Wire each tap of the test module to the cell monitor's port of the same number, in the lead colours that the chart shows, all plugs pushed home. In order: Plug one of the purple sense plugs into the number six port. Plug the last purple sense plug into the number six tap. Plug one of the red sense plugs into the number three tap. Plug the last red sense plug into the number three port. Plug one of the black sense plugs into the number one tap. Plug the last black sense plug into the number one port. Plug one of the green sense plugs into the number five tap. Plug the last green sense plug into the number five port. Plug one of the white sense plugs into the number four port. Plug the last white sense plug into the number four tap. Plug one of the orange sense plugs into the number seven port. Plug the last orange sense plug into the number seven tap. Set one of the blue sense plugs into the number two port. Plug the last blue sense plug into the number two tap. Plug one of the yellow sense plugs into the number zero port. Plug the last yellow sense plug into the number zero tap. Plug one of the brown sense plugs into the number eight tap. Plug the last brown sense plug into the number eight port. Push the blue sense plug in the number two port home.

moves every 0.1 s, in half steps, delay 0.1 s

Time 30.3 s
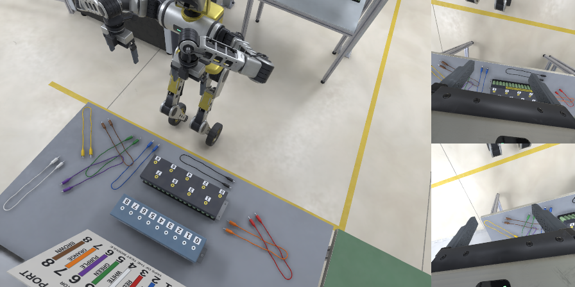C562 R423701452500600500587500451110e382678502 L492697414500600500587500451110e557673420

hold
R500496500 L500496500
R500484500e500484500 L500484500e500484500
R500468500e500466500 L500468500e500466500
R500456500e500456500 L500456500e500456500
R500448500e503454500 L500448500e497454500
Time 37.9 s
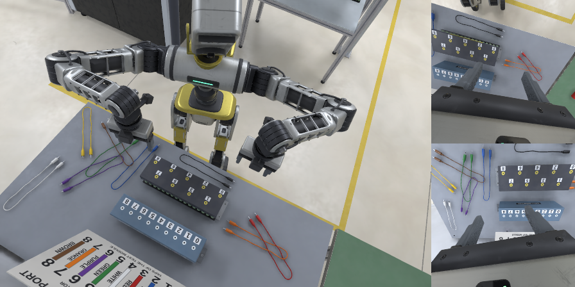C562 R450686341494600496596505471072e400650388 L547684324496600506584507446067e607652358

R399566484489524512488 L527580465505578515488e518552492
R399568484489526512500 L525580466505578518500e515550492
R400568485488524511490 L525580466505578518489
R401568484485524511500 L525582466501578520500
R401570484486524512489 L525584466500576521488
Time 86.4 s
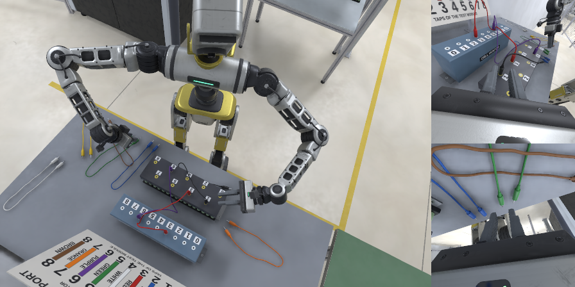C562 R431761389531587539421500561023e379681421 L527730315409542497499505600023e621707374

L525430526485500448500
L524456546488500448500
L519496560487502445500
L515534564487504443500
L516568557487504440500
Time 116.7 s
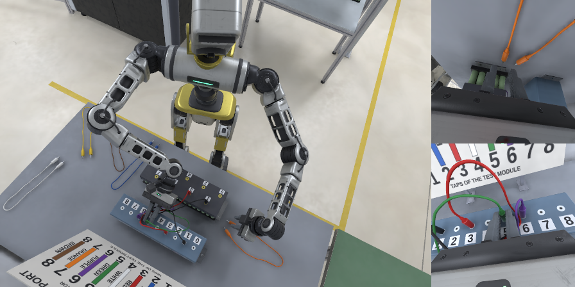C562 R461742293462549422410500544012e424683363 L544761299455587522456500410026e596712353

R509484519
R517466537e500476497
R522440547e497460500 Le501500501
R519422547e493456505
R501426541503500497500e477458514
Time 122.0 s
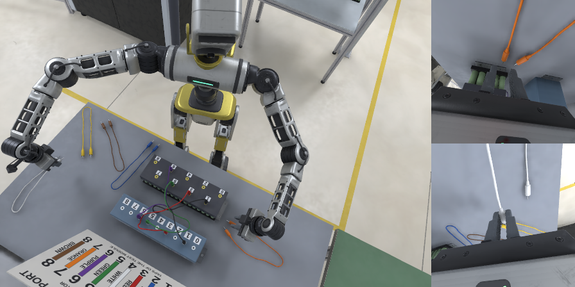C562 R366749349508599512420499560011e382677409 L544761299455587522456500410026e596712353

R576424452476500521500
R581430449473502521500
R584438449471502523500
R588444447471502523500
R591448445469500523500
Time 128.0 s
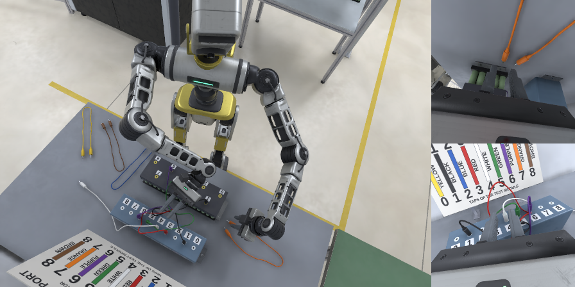C562 R477727299437527427424496565022e453677357 L544761299455587522456500410026e596712353

R431448535546500518500
R403470536556498518500
R391488537565494518500
R391498537569490516503
R396506535570488515500
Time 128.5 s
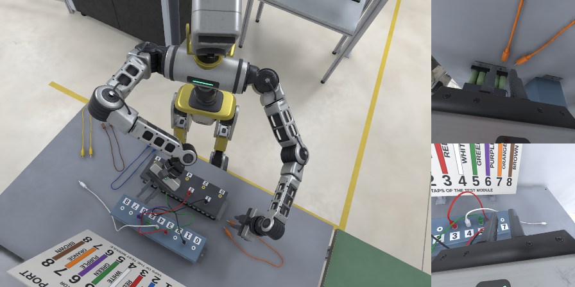C562 R452717310433552447426450545025e430657365 L544761299455587522456500410026e596712353

R398510535573484512500
R401514535574480508500
R404518535574478505500
R405524533572474501500e443500540
R408528533570472494500e449502538
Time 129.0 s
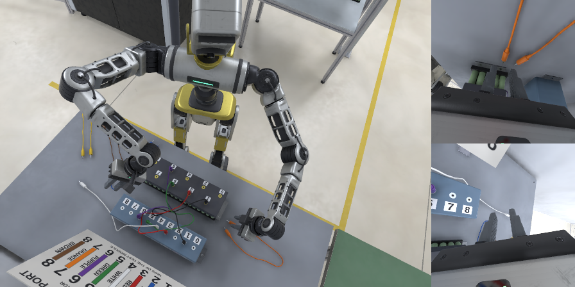C562 R427721319436573476426433493025e413654374 L544761299455587522456500410026e596712353

R408534533569470489500
R410542534566468487500
R411552533563466484500
R414560530558466480500e467550516
R417570530553468478500e472560510
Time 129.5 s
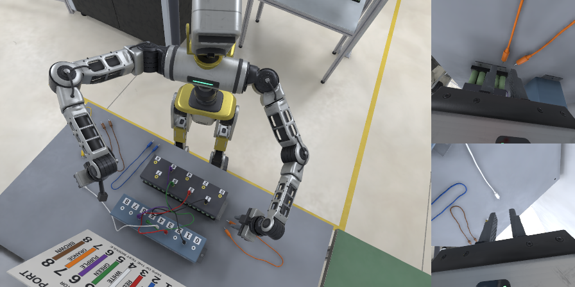C562 R400735329450586512432470433025e399662383 L544761299455587522456500410026e596712353

R419580529547472478500
R436588523532480483500e491558498
R456592516518486489500e495566493
R476578508510492495500
R493554502
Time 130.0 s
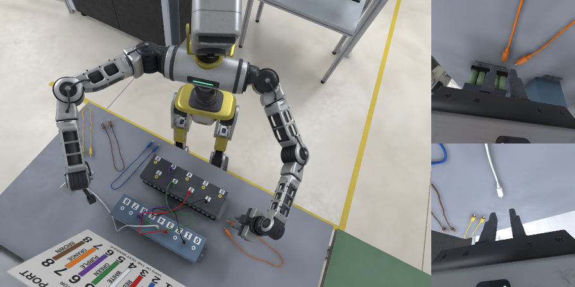C562 R384758335459587529443501418025e397679383 L544762299455587522456500410026e596712353

R500526497
hold
hold
hold
R503524500500504500500
R506546500500508500500
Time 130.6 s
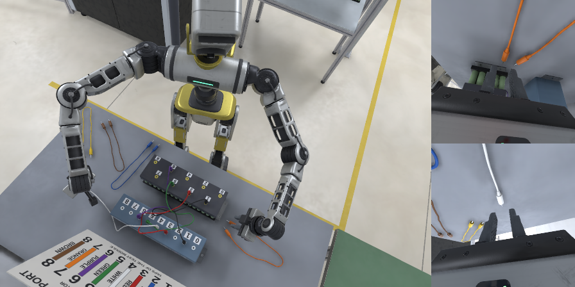C562 R384762334459587529443500418025e398682381 L544761299455587522456500410026e596712353

R503548500500506500500
R501538499
R500526500500502500500
R500514500
hold
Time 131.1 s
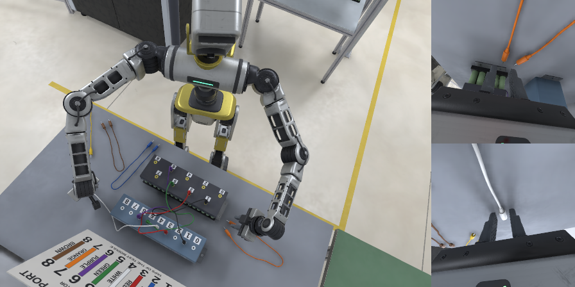C562 R385772334460586531439500421025e401687379 L544761299455587522456500410026e596712353

hold
R500502500499500499474
hold
R500502500500500500500
hold
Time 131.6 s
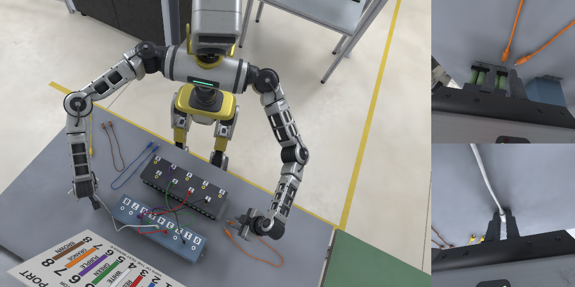C562 R385773334461587530439500421012e401687379 L544761299455587522456500410026e596712353

hold
hold
R500472500
R503438500
R511406494496502502500
R521388489490504502500
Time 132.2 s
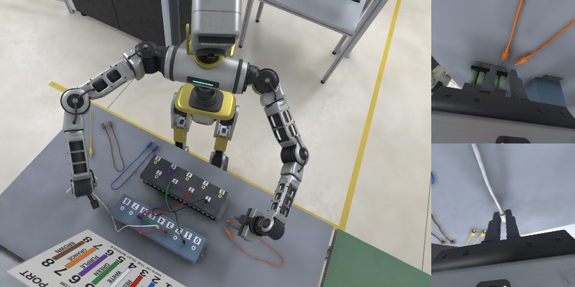C562 R386764334460587530439499421012e398680381 L544762299455587522456500410026e596712353

R530382482485506502500
R538384475480510504500
R547386472476512503500e501442511
R552390472473512503500e505442510
R557392473470514503500
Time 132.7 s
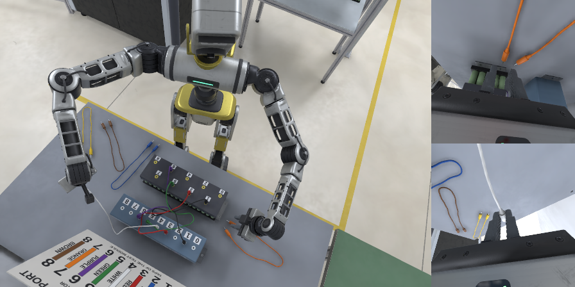C562 R396731328460590516433483428012e396664386 L544761299455587522456500410026e596712353

R560394473467514500500
R562394473465514500500
R564394474463516499500
R565396473463516496500
R568398473462516495500
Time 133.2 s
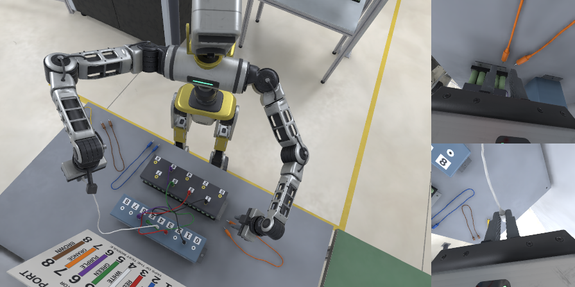C562 R413701320460591491424461448012e400652388 L544762299455587522456500410026e596712353

R574400475461518492500e527454500
R578404479460518491500e531452501
R587410484460516491500
R594418491460514488500
R603430496461514484500
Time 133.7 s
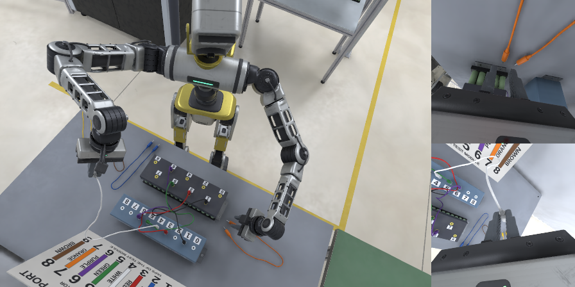C562 R435674314463585463414453478012e409640387 L544762299455587522456500410026e596712353

R609446504462514482500
R614474514462514482500
R614504523462514482500
R605538530465512479500
R590566535468510479500e527498482
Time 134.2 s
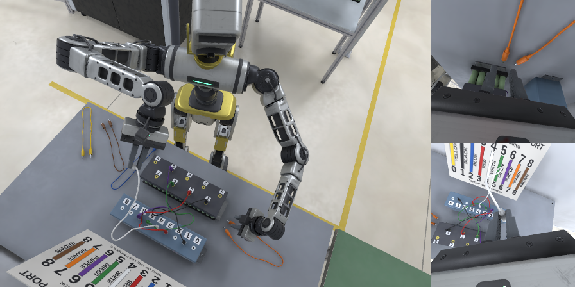C562 R463666317469574440407463503012e418634384 L544761299455587522456500410026e596712353

R570588536469508480500e527506476
R557600535471506479500e530518467
R547608534473506479500e536528457
R541610535476506479500e548538449
R539610535479504481500e561548445
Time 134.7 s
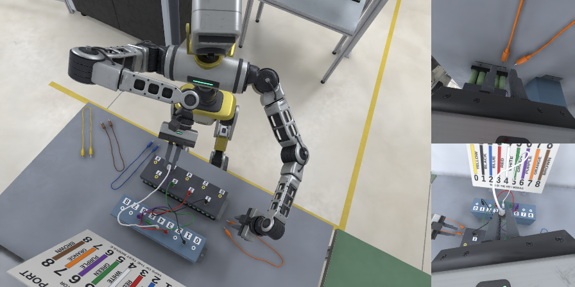C562 R483690327477558422403485518012e427637376 L544761299455587522456500410026e596712353

R536612535482504484500e572560444
R533616532488502489500e580570448
R528616528494500495500e576578455
R522612523e566580466
R515606516e554578476
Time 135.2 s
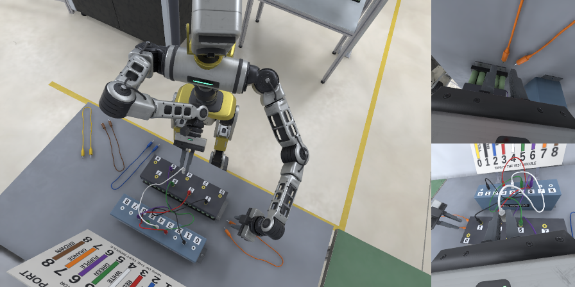C562 R492722336482549415402500521012e446655361 L544761299455587522456500410026e596712353

R508582510e535560486
R502556504e519542493
R500530500e508520497
hold
hold
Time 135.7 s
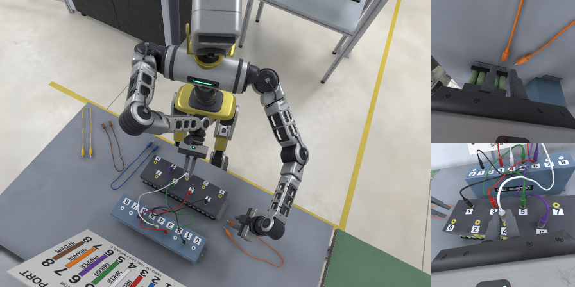C562 R494742338482549415402500521012e455670358 L544761299455587522456500410026e596712353

hold
hold
hold
R499502501497500500500
R499506501494500500500
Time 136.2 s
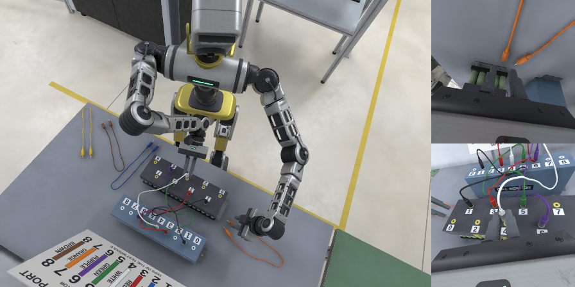C562 R494742338482549415402500521012e456670358 L544761299455587522456500410026e596712353

R501508501
R500510500
R500512500
R500512500
R500512500
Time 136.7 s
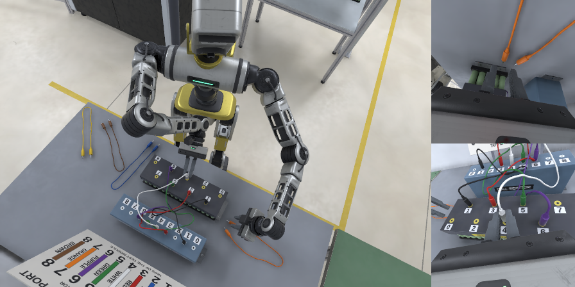C562 R494744339482547414402500521012e457672357 L544761299455587522456500410026e596712353

hold
hold
hold
R499510499
R500516500
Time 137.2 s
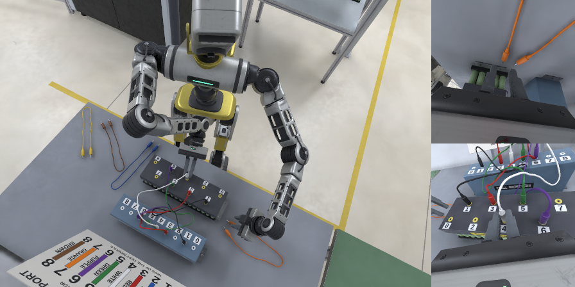C562 R494745339482547414402500521012e457673357 L544761299455587522456500410026e596712353

R500518500
R500522500
R499520499
R500516500
hold
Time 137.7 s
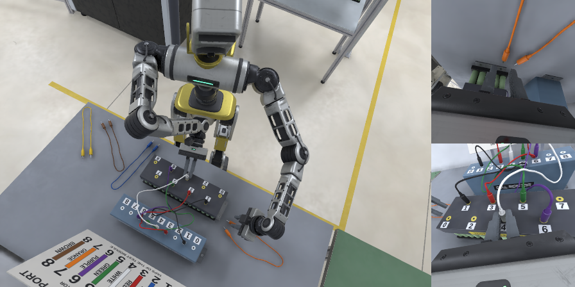C562 R494747339481545413402500521012e459675357 L544761299455587522456500410026e596712353

hold
R500508500
R500500500
R500498500
hold
hold
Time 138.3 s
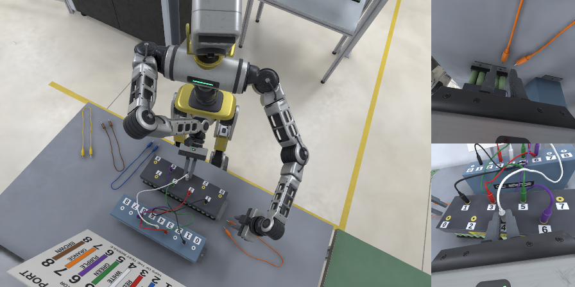C562 R494747339482547414402500521012e457674357 L544762299455587522456500410026e596712353

hold
L500522500
L500546500500502500500
L500550500
L501540501
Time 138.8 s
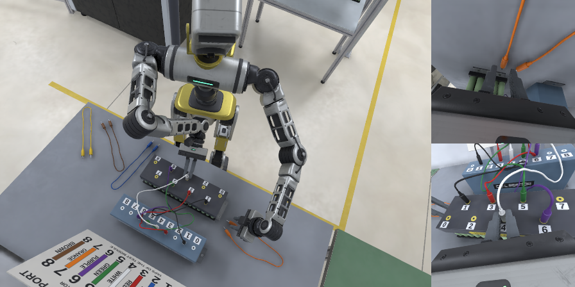C562 R494747339482547414402500521012e457674357 L544768299455587523455501411026e594713353

L501526501
L500514500
hold
hold
L500502500500502500474
hold
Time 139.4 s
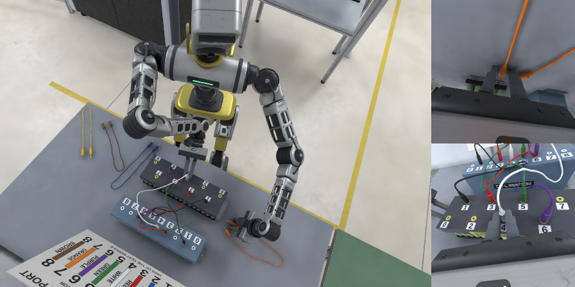C562 R494747339482547414402500521012e457674357 L544772299455587523455500411026e592715354

L501502501500500500500
hold
hold
hold
R500498500500500500514 L500474503
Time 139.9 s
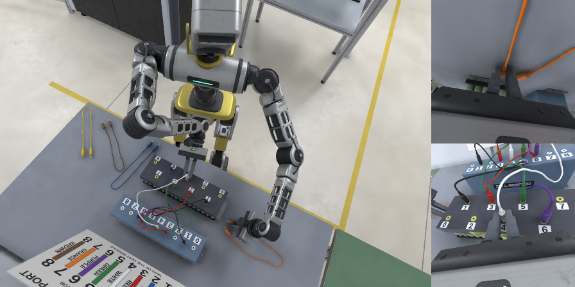C562 R494747339482547414402500521012e457674357 L544772298455586523455500411012e592715354

R500496503500500500511 L499442501
R504484522 L498408496499500499500
R509466543503500500500 L496390496
R514436553514496502500e493460505 L494380495497502500500
R511414550527494503500e475418513 L493378493493504502500
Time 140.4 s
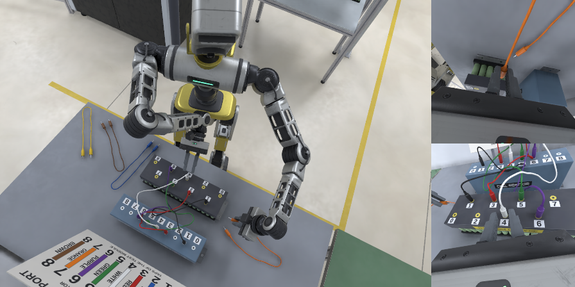C562 R496741345482550415402500520023e458673357 L544751298456587522455500411012e596710353

R494414543541494502500e439400523 L493376493489508501500
R475426537554492503500 L490376493486510501500
R448446537564490501500 L488378492483512501500
R425464538571492499500 L487380491480514501500e498438485
R411478538573494496500 L488380489479516500500e499422486
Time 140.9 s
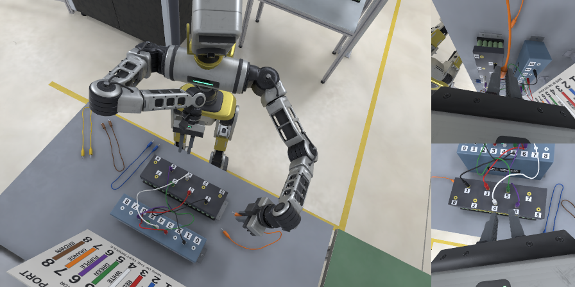C562 R486720358486587452401490509023e426653367 L541713296457589512446485417012e597693347

R404484540572494492500 L492380490477516498500e499410489
R397486539563498487500 L491380492476516497500
R391488537550504483503 L492378490476518497500e483416495
R387490533533510479500 L491380492473522497500e485406502
R387488527517514475500 L492378490471524496500e478406507
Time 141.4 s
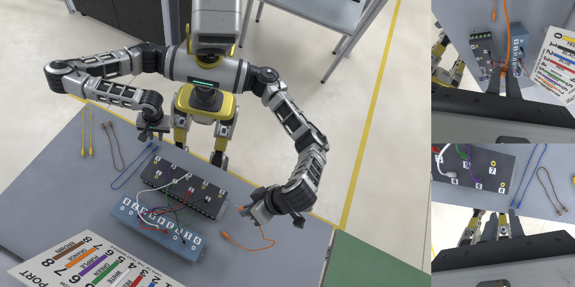C562 R461717367498600499400498505026e396661387 L539683293460592500433471431012e594674345

R387488524500516473500 L493378493471524496500e471410511
R386488521489520471500 L494378495470526497500e464418510
R386488521483520474500 L496378499470530497500e457424515
R386486518480518477500 L497380506470532497500
R385486520481518483500 L500384518469532499500
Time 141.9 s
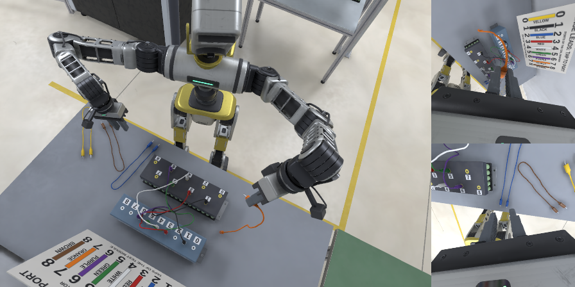C562 R426712374527596489406528521026e379679442 L537645293460590483417457465012e582645349

R382488523485516489500 L500390533469534502500
R382488526493514499500 L493406556469536502500e509458532
R378488527500512506500 L477428573468538503500e537470534
R377488529508512512500 L449450578466538505500e542488525
R375490530512512519500 L422468575466540507500e527502509
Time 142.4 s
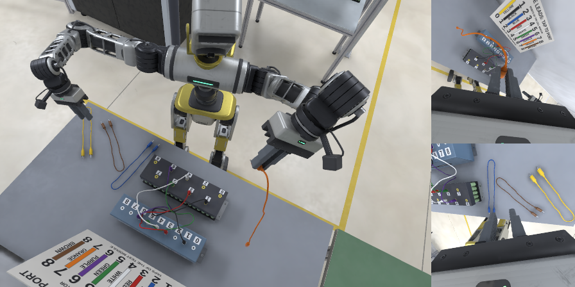C562 R393709382526595480410531531026e384684459 L531622309451582471413451511012e586635357

R373494533520512523500 L404482567467542510500e514510496
R373496533523510526500 L398490562467542510500e502514491
R376502533522510523500 L395492559464542513500
R381512530521508522500 L392494559461540516500
R403532523515506516500 L391494558463538517500
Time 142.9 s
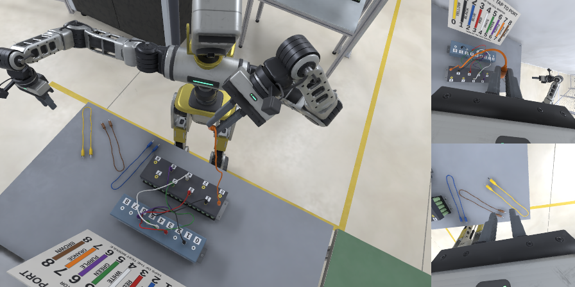C562 R362709391507600495410509542026e383682456 L507618325433567468429455554012e587637355

R431550516506504511500 L391494558463536520500
R462554506e503506506 L390494556461534522500
R487546499502500504500e503508503 L391494558461532522500
R497526497 L391496555464528522500
L388498552466524523500
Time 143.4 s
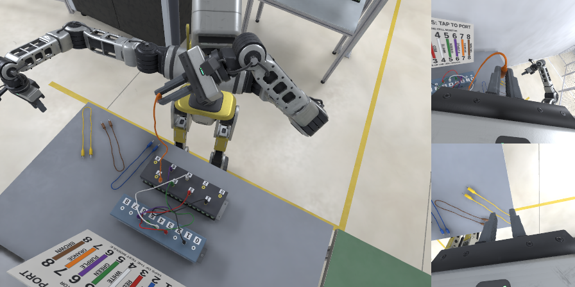C562 R349721394500600500410500544026e383682456 L473617343412539474462474589012e575643349

L386504545467520524500
L384514535469516523500e438512487
L385524523470514521500e431514489
L384532511474510520500
L387542497480506517500e425526494
